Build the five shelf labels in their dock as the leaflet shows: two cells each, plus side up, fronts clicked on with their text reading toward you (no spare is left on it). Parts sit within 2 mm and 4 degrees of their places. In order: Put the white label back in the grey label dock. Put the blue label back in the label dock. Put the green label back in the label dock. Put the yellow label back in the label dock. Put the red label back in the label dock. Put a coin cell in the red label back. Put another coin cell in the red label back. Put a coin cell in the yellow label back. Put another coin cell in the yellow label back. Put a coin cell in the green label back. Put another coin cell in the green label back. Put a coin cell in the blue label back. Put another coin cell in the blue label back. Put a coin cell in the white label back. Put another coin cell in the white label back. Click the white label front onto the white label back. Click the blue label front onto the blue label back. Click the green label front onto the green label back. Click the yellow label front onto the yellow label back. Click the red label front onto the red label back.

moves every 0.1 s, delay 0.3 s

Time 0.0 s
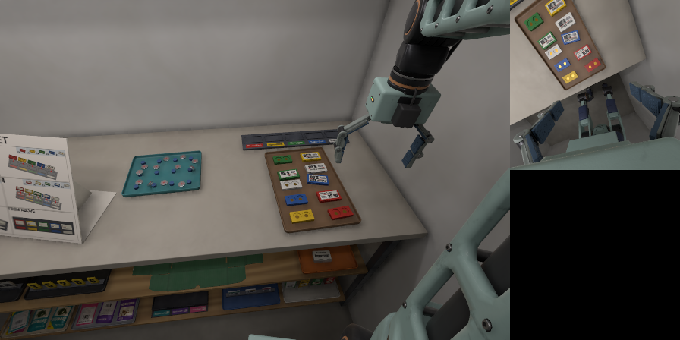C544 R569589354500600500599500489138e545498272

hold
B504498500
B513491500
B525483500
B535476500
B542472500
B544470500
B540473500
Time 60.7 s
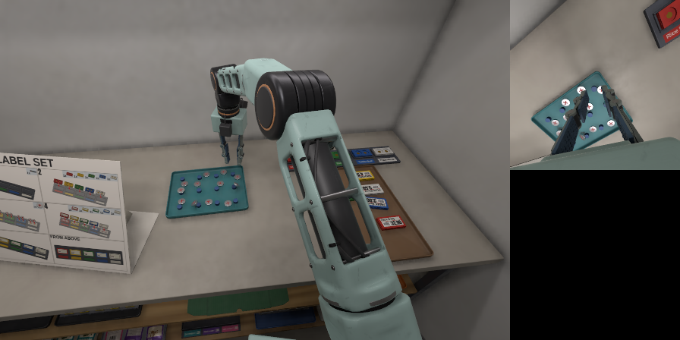C544 R483636409501600500599499485031e517540331

R449501484500472500500
R451504485500475500500
R453508486500479501500
R467514490500486501500
R481518494500492500500
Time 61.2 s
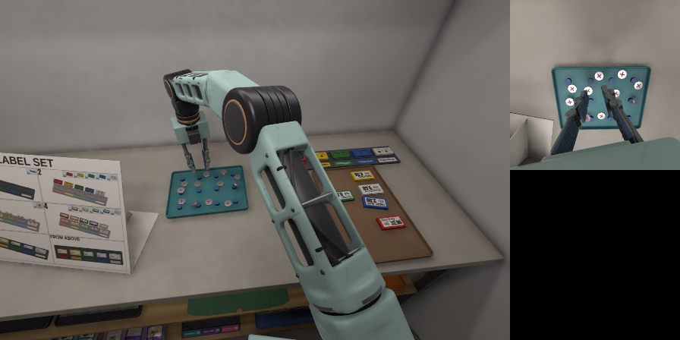C544 R455636400501600500591499542031e505545330

R491515497
R497509500500499501500
R500503501500500501500
hold
hold
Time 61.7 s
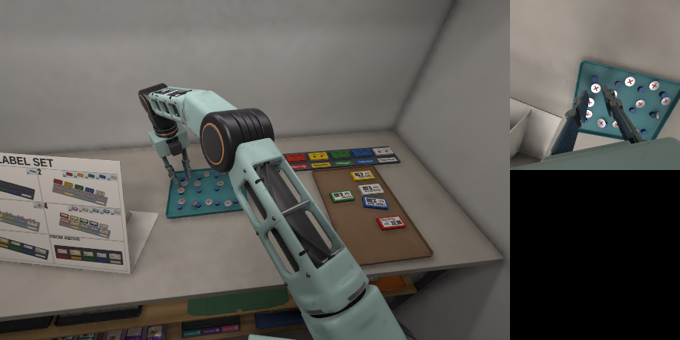C544 R442643396501600500581499559031e496554330

hold
R501500500
hold
hold
hold
R501505500
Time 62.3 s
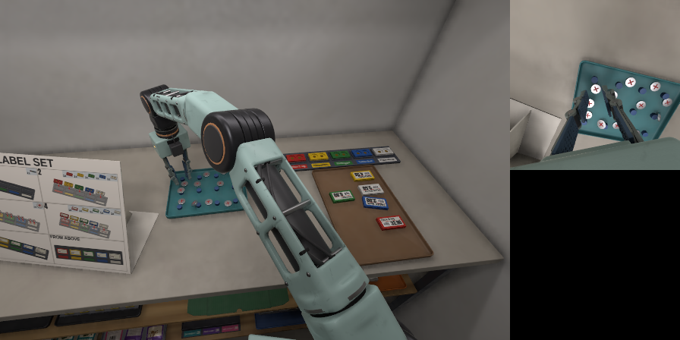C544 R442644396500600500581500559031e496555330

R502510501
R502511501
R501509501
R500507500
R500505500
R500503500
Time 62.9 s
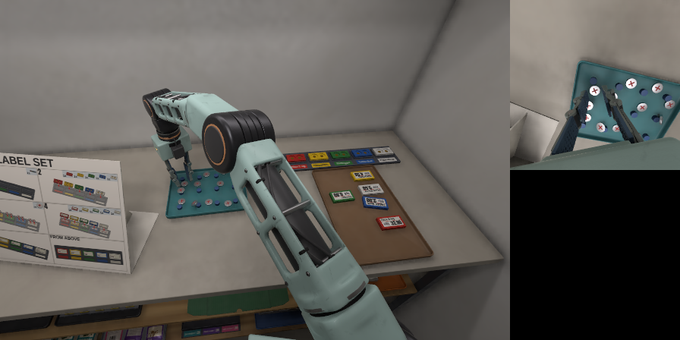C544 R443647397500600500581500559031e497556331

hold
hold
R500500500500500500487
hold
hold
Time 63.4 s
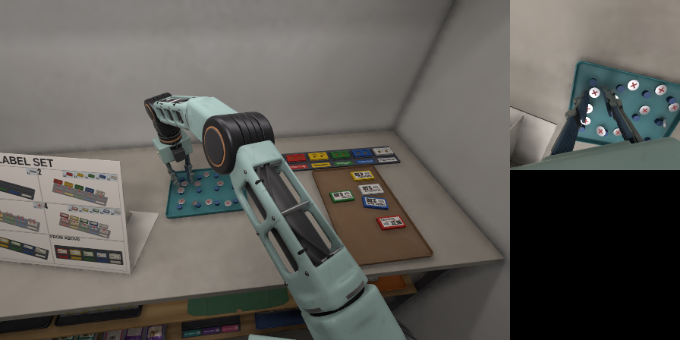C544 R443649397500600500581500559031e496557331

hold
hold
R500500500500500500494
hold
hold
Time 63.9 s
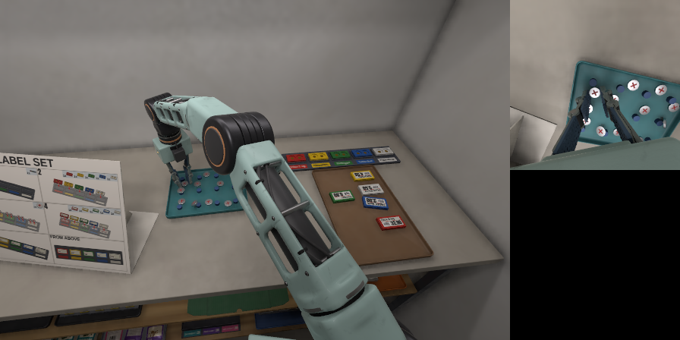C544 R443649397500600500581500559023e496557331

R500489500500501500500
R503477501500503500500
R515470504500509500500
R529472509500516500500
R540480513499522500500
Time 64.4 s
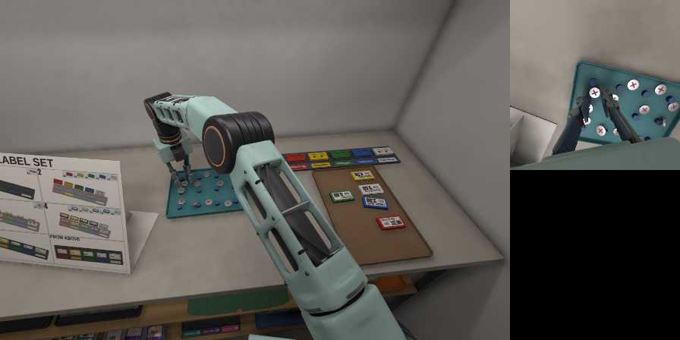C544 R443648397500600500581500559022e497556331

R546490514499526500500
R549497515499529500500
R549499516500531500500
R549500516500533499500
R549500516500534499500
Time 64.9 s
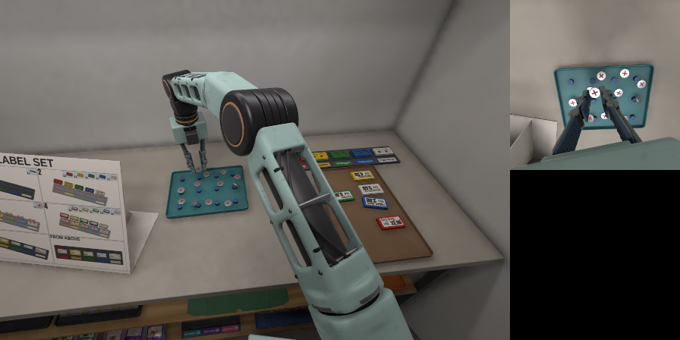C544 R459636402500600500596500529022e506545330

R548500516500534500500
R549500515500535500500
R549500515500535499500
R550500516500535499500
R549500516500534500500
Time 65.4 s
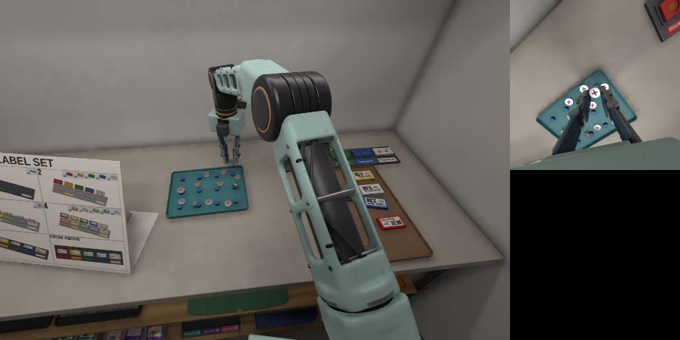C544 R486636410500600500594500467022e516541332

R550500516500533500500
R549500516501530499500
R549501516501528499500
R548503515500525500500
R545506514500521500500
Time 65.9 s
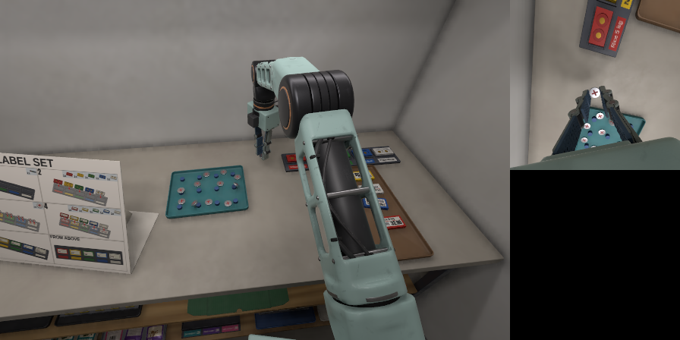C544 R513635419500600499554500416022e525543335

R534513511500514500500
R520517507501508500500
R509514503
R502508501
R499504500500500499500
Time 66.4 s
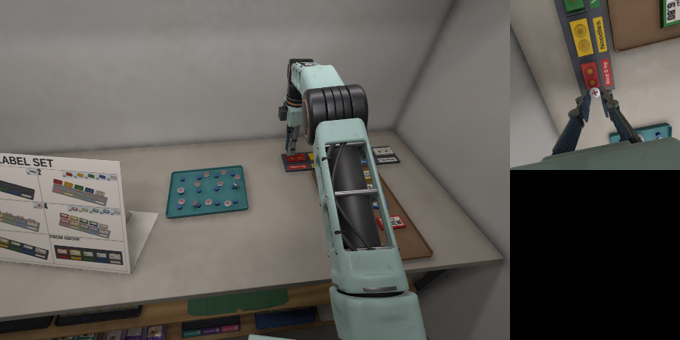C544 R538639426499600499514499401022e535551340

hold
hold
hold
R500500500500500501500
hold
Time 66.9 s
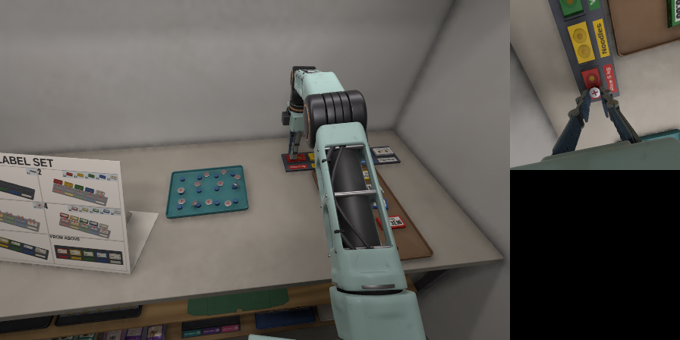C544 R540643427500600500511500401022e536553341

hold
R500501499
R499503499500500501500
R499503500
R500503500
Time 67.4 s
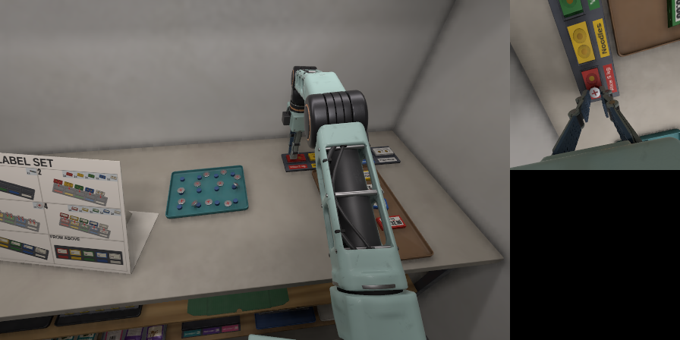C544 R540643427500600500511500401022e536553341

R500503500
R500503500
R500502500
R500501500
hold
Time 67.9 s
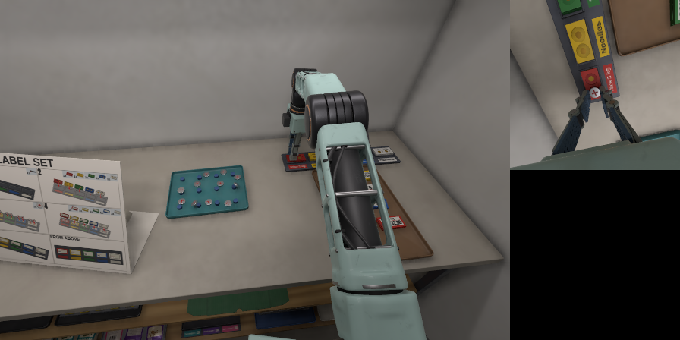C544 R540645427499600500511500401022e536553341

hold
R500500500500500500510
R500500500500500500509
hold
hold
R499494500
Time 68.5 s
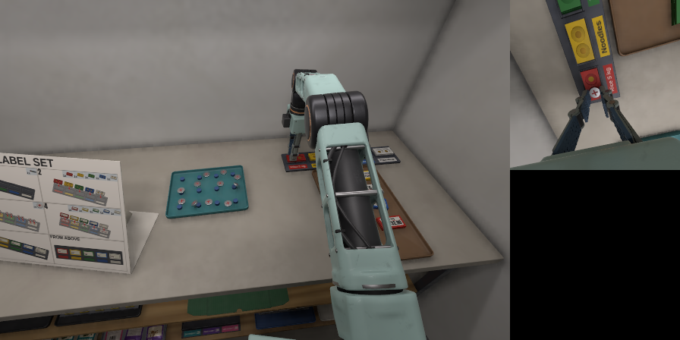C544 R540645427499600500511500401026e536554341

R498483499500499500500
R487477497500495500500
R470480492500489500500
R456487489500484500497
R450493488500481500500
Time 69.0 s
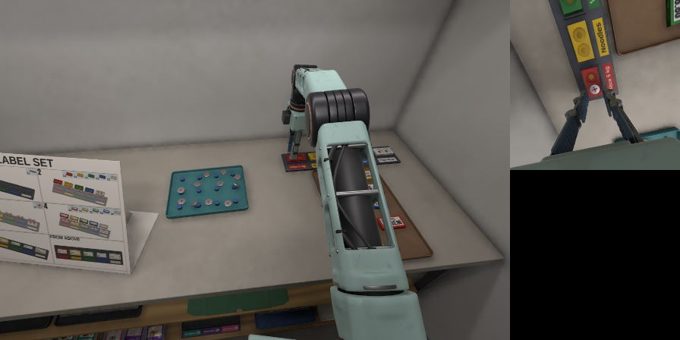C544 R539640426499600500512500401032e536552341

R450498488500478500500
R450500488500476500500
R449500487500474499500
R449500488500474500500
R449500488500473500500
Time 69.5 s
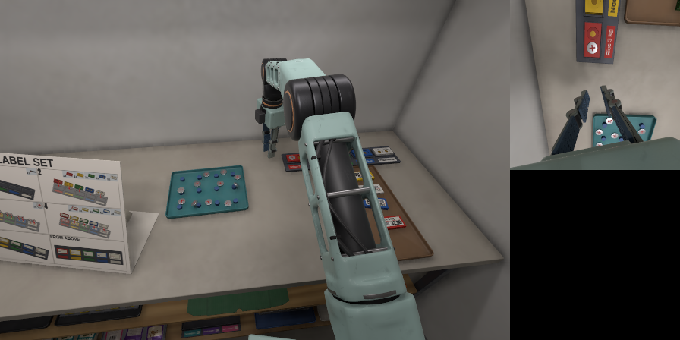C544 R514636421499600500546501411029e527545336

R449500487500473500500
R448500487500475500500
R448501488500476500500
R450504488500478500500
R452509488500481500500
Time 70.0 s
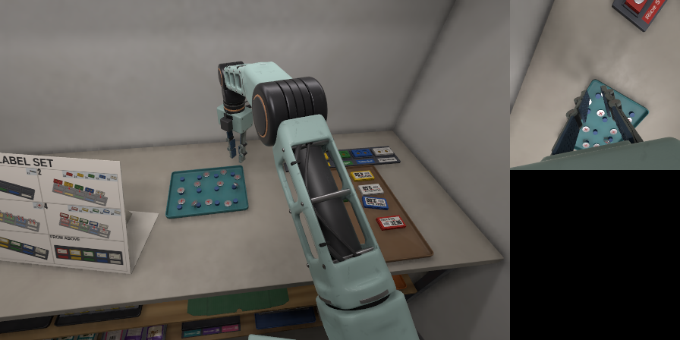C544 R486636414500600500583500444029e515544333

R462515491500487500500
R477520495500492500500
R491519498500496501500
R497513499
R499506500
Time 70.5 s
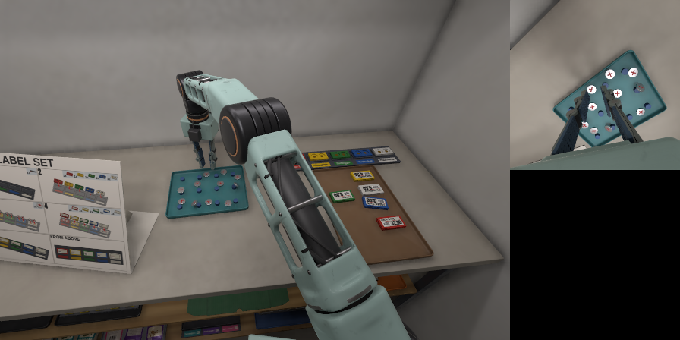C544 R462640408501600500597499475029e503552333

R500502500500500500500
hold
hold
hold
hold
hold
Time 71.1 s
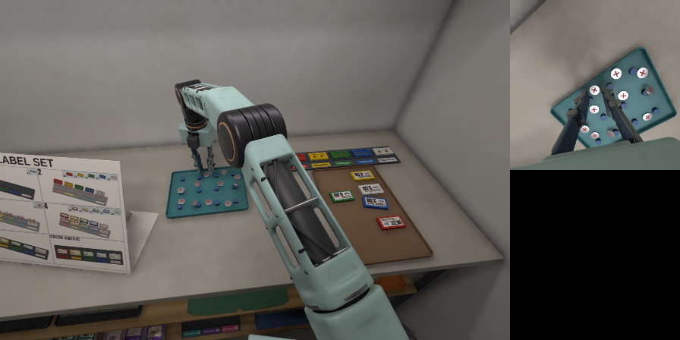C544 R460645408500600500598500478029e502555333

hold
R499503500
R499507500
R499509500
R500507501
R500505500
R500503500
R500502500
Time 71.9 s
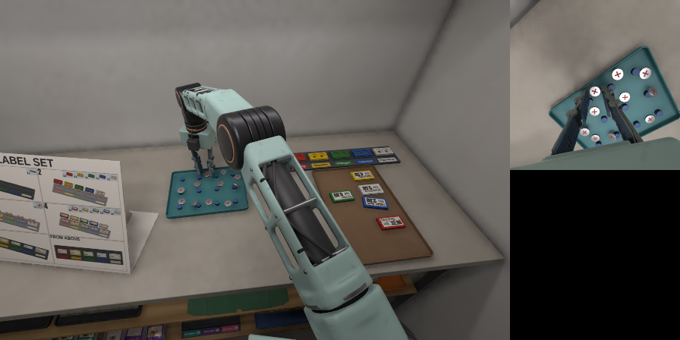C544 R460648408500600500598500478029e501556334

hold
hold
R500500500500500500489
hold
hold
hold
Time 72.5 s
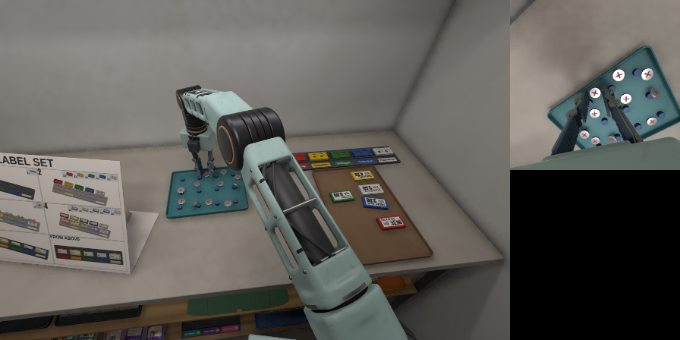C544 R460649408500600500598500478029e501557334

hold
R500500500500500500494
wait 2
R501489500500501500500
R503477501500502500500
R515470503500506500500
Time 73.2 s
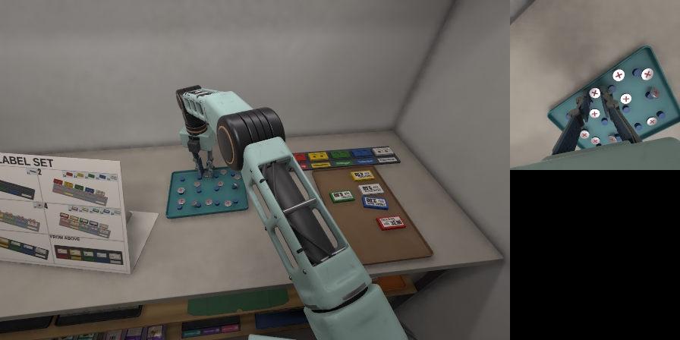C544 R460649408500600500598500478023e501557334

R528472506500511500500
R540480509500515500500e524480501
R546490510500517500500
R549497512500520500500
R549499511500521500500
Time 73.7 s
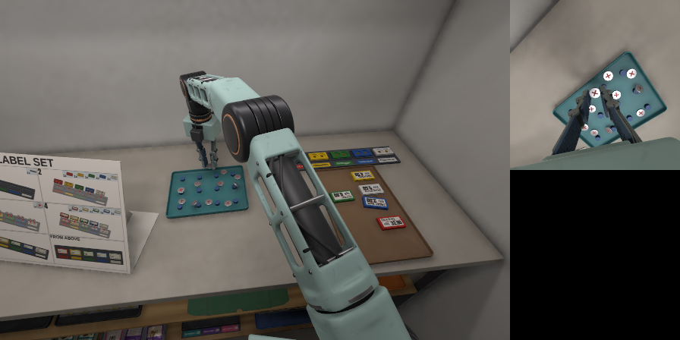C544 R466638410500600501595500469023e505550332

R550500511500522500500
R550500512500523500500
R549500512500523500500
R550500512500524500500
R550500511501523500500
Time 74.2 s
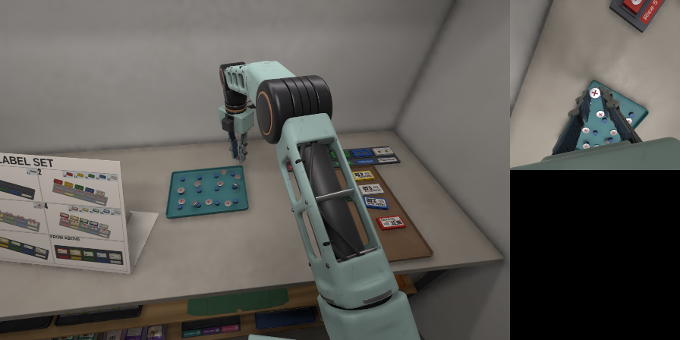C544 R493636415500600501577501436023e518543333

R549500511501522500500
R548500511500521500500
R549501511500519500500
R548503511500517500500
R547505511501515499500
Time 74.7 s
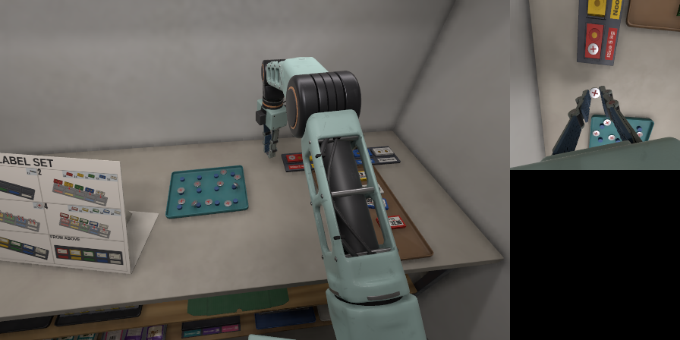C544 R520636421499600502541502409023e529543336

R535512509501510499500
R522516506500505500500
R509513503500502500500
R503509501
hold
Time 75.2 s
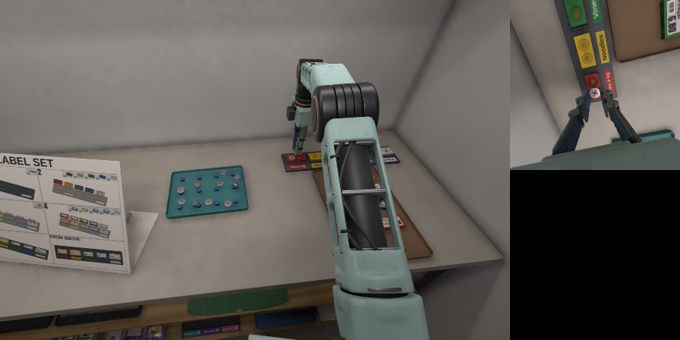C544 R545638427500600502513502401023e539550340

hold
hold
hold
hold
hold
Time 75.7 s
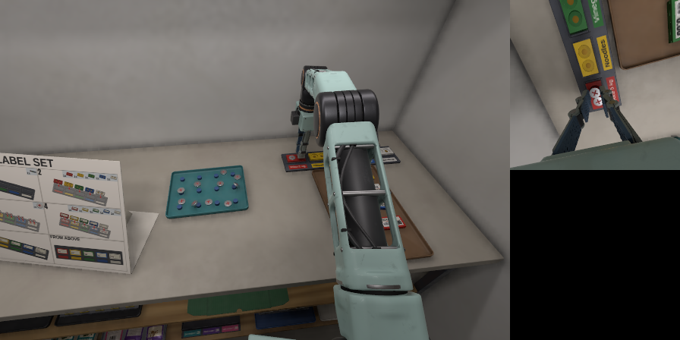C544 R547643428500600502511502401023e540552341

hold
R500503500499500500500
R500505500
R500505500499500500500
R500503500
R500503500
R500504500
R500503500
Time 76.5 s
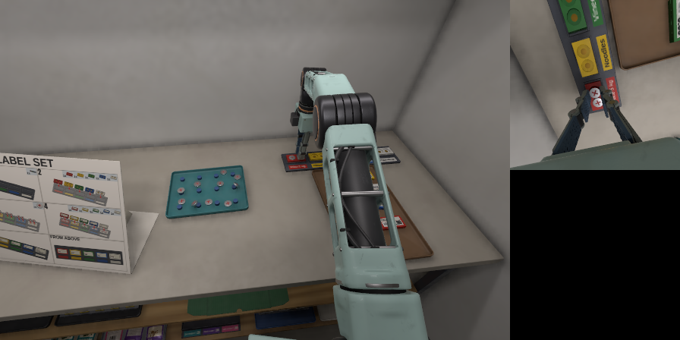C544 R547644427500600500511500401023e540554342

R500502500
hold
hold
R500500500500500500510
R500500500500500500509
hold
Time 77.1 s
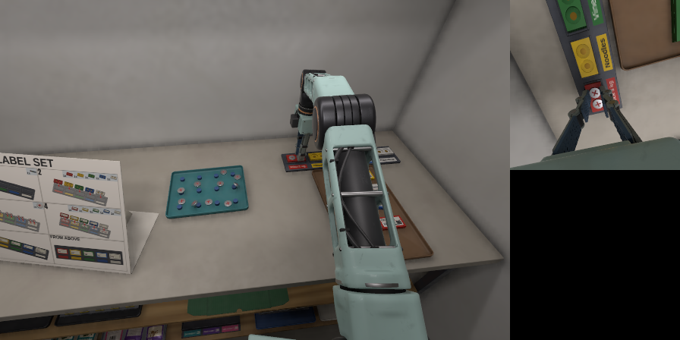C544 R547646427500600500511500401023e540555342

hold
R500499500
R498489499
R494478498
R478476492
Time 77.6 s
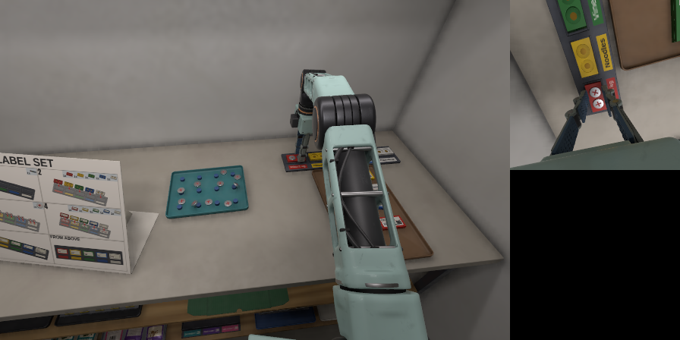C544 R547646427500600500511500401032e540555342

R461482485
R451489481
R449496480
R449500480
R449500480
